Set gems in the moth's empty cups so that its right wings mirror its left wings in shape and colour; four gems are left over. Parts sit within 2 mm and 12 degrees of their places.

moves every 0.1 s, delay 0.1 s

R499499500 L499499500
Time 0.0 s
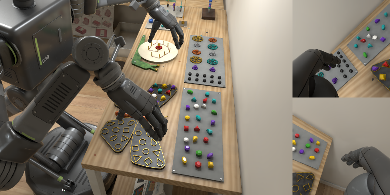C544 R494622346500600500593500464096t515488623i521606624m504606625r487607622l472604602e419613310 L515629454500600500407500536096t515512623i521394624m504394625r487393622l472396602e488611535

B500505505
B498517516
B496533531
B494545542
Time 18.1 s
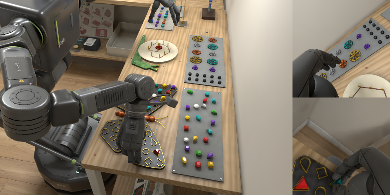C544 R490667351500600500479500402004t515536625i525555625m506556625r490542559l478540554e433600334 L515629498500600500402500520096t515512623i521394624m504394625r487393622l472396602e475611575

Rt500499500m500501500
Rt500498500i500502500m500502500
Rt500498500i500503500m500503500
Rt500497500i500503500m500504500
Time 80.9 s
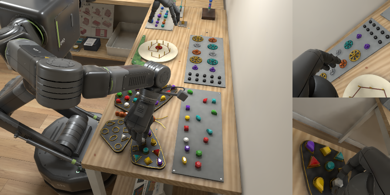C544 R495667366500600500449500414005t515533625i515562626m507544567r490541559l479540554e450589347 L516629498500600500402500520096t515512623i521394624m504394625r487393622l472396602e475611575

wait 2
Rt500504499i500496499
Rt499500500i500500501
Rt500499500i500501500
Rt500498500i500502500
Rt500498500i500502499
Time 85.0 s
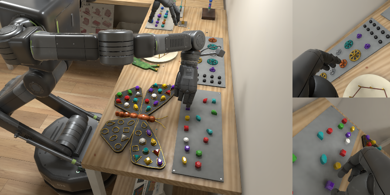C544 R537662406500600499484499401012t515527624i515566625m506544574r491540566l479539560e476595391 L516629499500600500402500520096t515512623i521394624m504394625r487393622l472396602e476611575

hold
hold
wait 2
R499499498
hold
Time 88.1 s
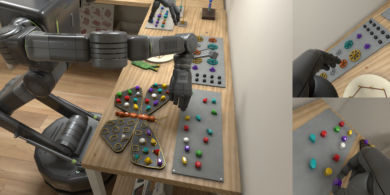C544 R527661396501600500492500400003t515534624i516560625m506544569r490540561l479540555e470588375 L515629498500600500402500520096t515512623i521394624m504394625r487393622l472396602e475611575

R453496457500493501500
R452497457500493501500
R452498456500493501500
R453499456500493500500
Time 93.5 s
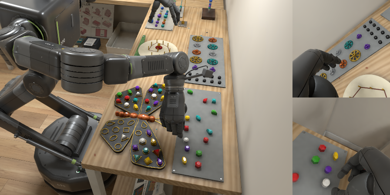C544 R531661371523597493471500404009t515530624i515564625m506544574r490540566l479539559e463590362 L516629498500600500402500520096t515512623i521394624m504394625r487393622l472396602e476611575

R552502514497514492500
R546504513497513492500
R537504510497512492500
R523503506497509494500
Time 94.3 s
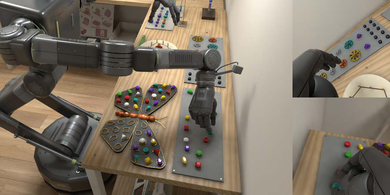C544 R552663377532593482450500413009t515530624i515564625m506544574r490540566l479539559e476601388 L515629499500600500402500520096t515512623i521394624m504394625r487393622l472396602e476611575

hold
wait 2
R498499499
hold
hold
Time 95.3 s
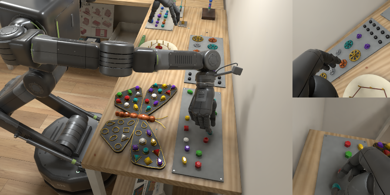C544 R552667377532593481450500413009t515530624i515564625m506544574r490540566l479539559e476604389 L516629499500600500402500520096t515512623i521394624m504394625r487393622l472396602e476611575

hold
hold
hold
hold
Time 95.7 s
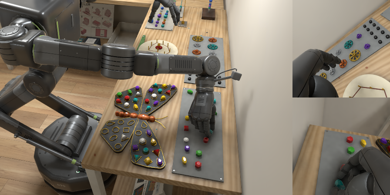C544 R553668377532593481450500413009t515530624i515564625m506544574r490540566l479539559e476605390 L515629499500600500402500520096t515512623i521394624m504394625r487393622l472396602e476611575

Rt500505500i500495500
hold
Rt500505500i500495500
Rt500505500i500496500
Rt501504499i501496499
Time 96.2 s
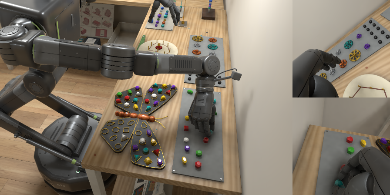C544 R553668377532593481450500414003t515534625i515560626m506544574r490540566l479539559e476605390 L516629499500600500402500520096t515512623i521394624m504394625r487393622l472396602e476611575

Rt500506498i501494498m500500497r500500497l500500498
R498494499500501499500
R497483499500503499500t500508498i501492498l500500497
R489478501500506500500t501508498m501500497r500500497
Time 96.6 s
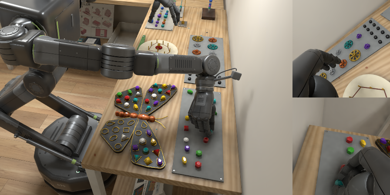C544 R552666377532593481449500414002t515534624i516559626m506544572r490540563l479540557e476604389 L516629499500600500402500520096t515512623i521394624m504394625r487393622l472396602e476611575

R476481503500509500500l501500498
R461489505500510500500m500500497r500501498l501501498
R451492505500511500500m500500497r500501498l500501498
R446495506500512500500e486484467
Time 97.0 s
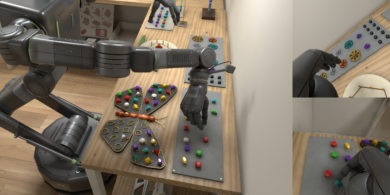C544 R538661378530592476437500422002t515534625i516559626m506544568r490540560l479541555e473597380 L516629498500600500402500520096t515512623i521394624m504394625r487393622l472396602e476611575

R444496507500512500500e487480474
R444497507500512500500m500500499r500501499l500500499e487475480
R444498507501512501500e488478483
R444499507501513501500e487484482
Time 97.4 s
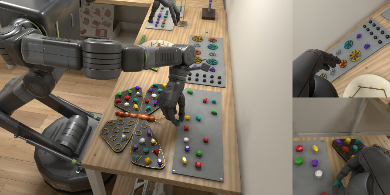C544 R517660381526592472426500433002t515534625i516559626m507544567r490541559l478541554e468588370 L515629499500600500402500520096t515512623i521394624m504394625r487393622l472396602e475611575

R443501507501513501500e487490481
R447502506500512501500e489487487
R453504505500511501500e492488492
R466508504500511501500e496497495
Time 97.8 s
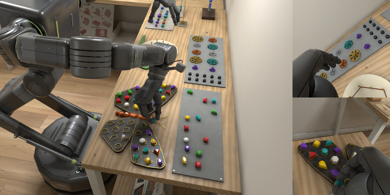C544 R500661383522592469418500443002t515534625i516559626m507544567r490541559l478541553e463584365 L515629498500600500402500520096t515512623i521394624m504394625r487393622l472396602e475611575

R481515502501510501500
R493515501501508501500
R498510500
hold
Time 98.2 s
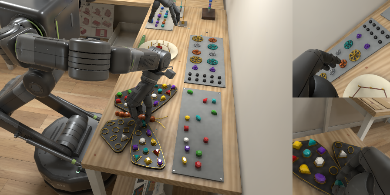C544 R495666384518593467412500452002t515534625i516559626m507544567r490541559l478541553e464586364 L516629498500600500402500520096t515512623i521394624m504394625r487393622l472396602e475611575

hold
hold
R500499499
R501501499
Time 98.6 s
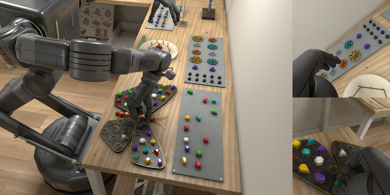C544 R495666384518593467412500452002t515534625i516559626m507544567r490541559l478541553e464587364 L515629498500600500402500520096t515512623i521394624m504394625r487393622l472396602e475611575

R501503499
R499504500
R499503500
hold
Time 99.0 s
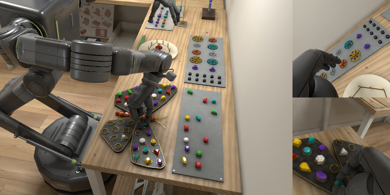C544 R495667384518593467412500452002t515534625i516559626m507544567r490541559l478541553e464587365 L516629498500600500402500520096t515512623i521394624m504394625r487393622l472396602e475611575

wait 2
Rt501504499i501496499
Rt499500500i500499500
Rt500499500i500501500
Rt500498500i500502500
Rt500498500i500502500
Rt500497500i499503500
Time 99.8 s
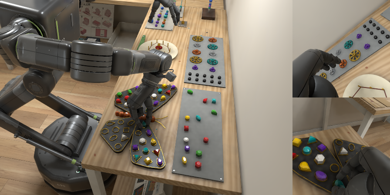C544 R495668384518593467412500452007t515531625i516561626m507544567r490541559l478541553e464588365 L516629498500600500402500520096t515512623i521394624m504394625r487393622l472396602e475611575

R499499499t500496500i499505500m500500502r500500502l500500502
Rt500498499i499504499m500499505r500500503l501498503
Ri500502499r500500504
Rm500500505l501499504
Rm500500502r500500502
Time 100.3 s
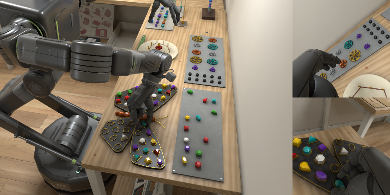C544 R495668384518593467412500452010t515529624i515565625m507543572r490541563l479539557e464588365 L516629498500600500402500520096t515512623i521394624m504394625r487393622l472396602e475611575

Rm500500502r500500502l500500502
Rl500500501
Rr500500502l500500501
Rr500499501
R499497500r500499501
R499489499500498500500
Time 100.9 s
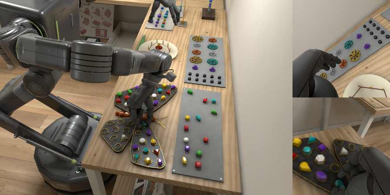C544 R495667384518593467412500452010t515529624i515565625m507543574r490540566l479539560e464588365 L516629498500600500402500520096t515512623i521394624m504394625r487393622l472396602e475611575

R502480498501495500500
R514479494504487502500
R528486490506480504500
R541492485507474506500
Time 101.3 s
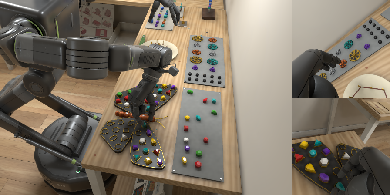C544 R502661382520595476423500436010t515529624i515565625m507543574r490540566l479539560e462584363 L515629499500600500402500520096t515512623i521394624m504394625r487393622l472396602e475611575

R548496483507472507500
R551497482506471507500
R552498482505471507500
R552499483504470508500
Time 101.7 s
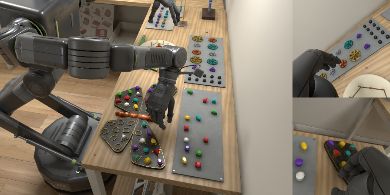C544 R522660376516598491451500413010t515529624i515565625m507543574r490540566l479539560e464585365 L516629498500600500402500520096t515512623i521394624m504394625r487393622l472396602e475611575

R552500483504470508500
R552502483503470509500
R551503484502471508500
R543504487501472508500
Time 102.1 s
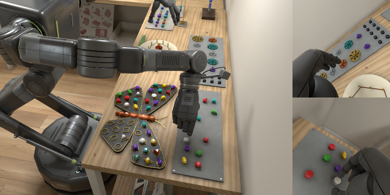C544 R539661371507600499483500401010t515529624i515565625m507543574r490540566l479539560e468590371 L516629498500600500402500520096t515512623i521394624m504394625r487393622l472396602e475611575

R533504490501475507500
R518503494500484504500
hold
hold
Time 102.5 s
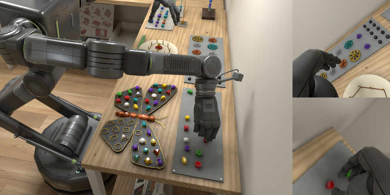C544 R547663368500600500506500400010t515529624i515565625m507543574r490540566l479539560e471594375 L516629498500600500402500520096t515512623i521394624m504394625r487393622l472396602e475611575

hold
R499499500
R500505500
R501516501
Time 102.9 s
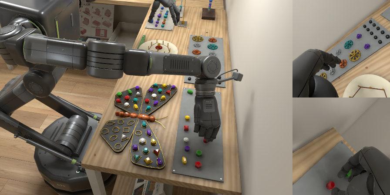C544 R547663368500600500506500400010t515529624i515565625m507543574r490540566l479539560e471594375 L516629499500600500402500520096t515512623i521394624m504394625r487393622l472396602e475611575

R501521501
hold
R499503499
hold
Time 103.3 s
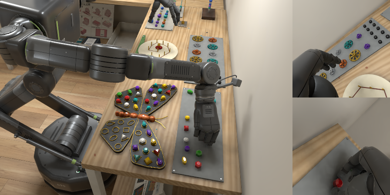C544 R548669369500600500506500400010t515529624i515565625m507543574r490540566l479539560e472597377 L516629498500600500402500520096t515512623i521394624m504394625r487393622l472396602e475611575

hold
Rt500501500i500498500
Rt500503500i500496500
hold
Rt500503500i500496500
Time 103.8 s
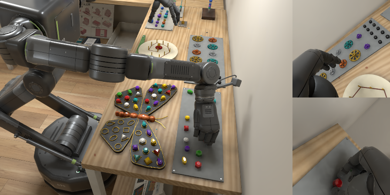C544 R548669368500600500506500400007t515531624i515563625m507543574r490540566l479539560e472597377 L516629499500600500402500520096t515512623i521394624m504394625r487393622l472396602e475611575

Rt500503500i500496500
Rt500499500i500499500
Rt501504499i501495498m500500499r500500499l500500499
Rm500500497r500500497l501500497
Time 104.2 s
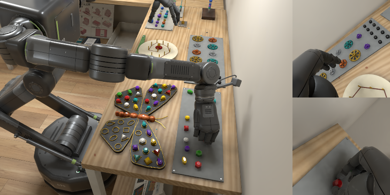C544 R548668368500600500506500400006t515531624i515561626m507543574r490540566l479539560e472597377 L516629499500600500402500520096t515512623i521394624m504394625r487393622l472396602e475611575

R499497500t501506499i501495499
R498488500m500500497r500500497
R495479500t500506499m500500497r500500497l500500497
R483479501500501500500m500500497e492478487
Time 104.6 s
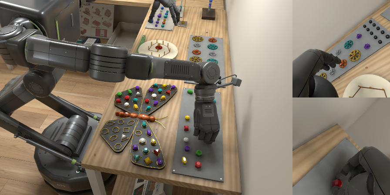C544 R548665369500600500506500400004t515532624i516560626m507543570r490540562l479539556e471595376 L516629499500600500402500520096t515512623i521394624m504394625r487393622l472396602e475611575

R468485503m500500497r500501498l500501498
R455492505500502500500
R448493505
R444495506501502501500m500501499r499501499l500501499
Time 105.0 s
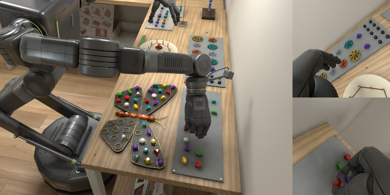C544 R536661370501600499504499400004t515533624i516560626m507544567r490541560l479540554e464585365 L516629499500600500402500520096t515512623i521394624m504394625r487393622l472396602e475611575

R444496506
R444498506
R444499506500501500500
R445500506500502500500
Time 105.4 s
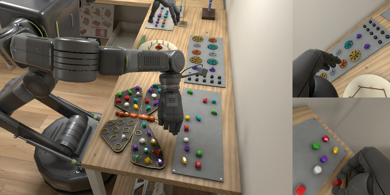C544 R515660372500600500503500400005t515533624i516560626m507545566r490542559l478541554e454580354 L516629498500600500402500520096t515512623i521394624m504394625r487393622l472396602e475611575

R446500506e479491483
R450502506500502501500
R459504505
R474512503
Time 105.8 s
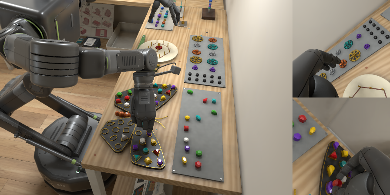C544 R494661375501600500501500400005t515533624i516560626m507545566r490542559l478541554e447578348 L515629498500600500402500520096t515512623i521394624m504394625r487393622l472396602e475611575

R488516501500501501500
R496513500
R499505500
hold
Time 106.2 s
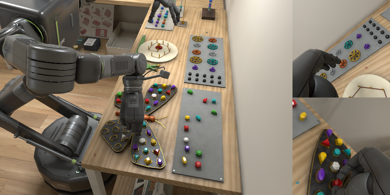C544 R491666375500600500500500400005t515533624i516560626m507545566r490542559l478541554e448580348 L516629498500600500402500520096t515512623i521394624m504394625r487393622l472396602e476611575

hold
hold
R500502500500502500500
R500505500500503500500
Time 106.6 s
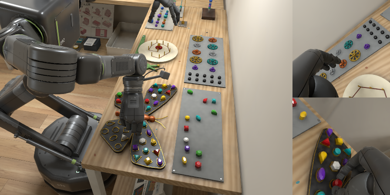C544 R491666375500600500500500400005t515533624i516560626m507545566r490542559l478541554e448580348 L515629498500600500402500520096t515512623i521394624m504394625r487393622l472396602e475611575

R499505500
R499502500
hold
hold
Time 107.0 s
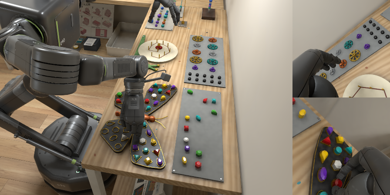C544 R491667375500600500497500400005t515533624i516560626m507545566r490542559l478541554e449581348 L516629498500600500402500520096t515512623i521394624m504394625r487393622l472396602e475611575

Rt500502499i500497499
Rt500501500i500499500
Rt500499500i500501500
Rt500498500i500502500
Rt500498500i500503500
Rt500497500i500503500
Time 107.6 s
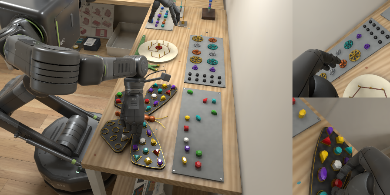C544 R491668375500600500497500400009t515530624i516563626m507545566r490542559l478541554e449581348 L516629498500600500402500520096t515512623i521394624m504394625r487393622l472396602e475611575

Rt500498500i499503500m500500502r500500501l500500501
Rt500499500r500500502l501498503
Rm499501503r500500503
Rm499500502r500501503l501499503
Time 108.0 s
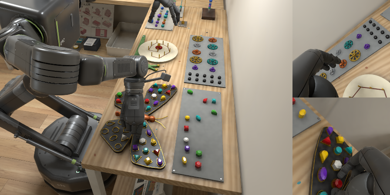C544 R491668375500600500497500400011t515529624i515565626m507545568r490541561l479539556e449581348 L516629498500600500402500520096t515512623i521394624m504394625r487393622l472396602e475611575

Rm500500502r500500502
Rm500500502r500500502l500500502
Rm500500502r500500502l500500502
R499497500m500500502r500500502
R500489500500498500500m500500502
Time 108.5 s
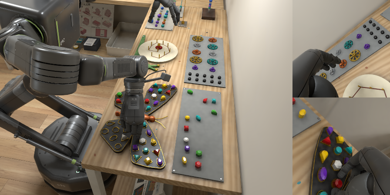C544 R491667375500600500497500400011t515529624i515566626m506544571r490542565l479539559e449581348 L516629498500600500402500520096t515512623i521394624m504394625r487393622l472396602e475611575

R503480499500495500500m500500502r500499501
R514479494500490500500
R526485489500485500500
R538493484500482500500m500499501e496507493
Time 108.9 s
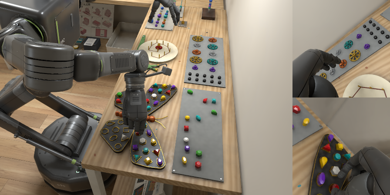C544 R496661374500600500509500400011t515529624i515565626m506544573r490541566l479539559e446578347 L515629498500600500402500520096t515512623i521394624m504394625r487393622l472396602e475611575

R545496482500480499500e499511493
R547499480500480499500e502509497
R549499480500479499500m500500501
R548501480500480500500
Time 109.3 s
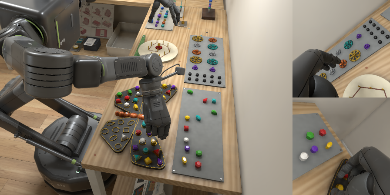C544 R516661366500600500538500407011t515529624i515565626m507543574r490541566l479539559e446582346 L516629498500600500402500520096t515512623i521394624m504394625r487393622l472396602e476611575

R547502481500480499500
R539504484500481499500
R529505488500483499500
R515503494500489499500
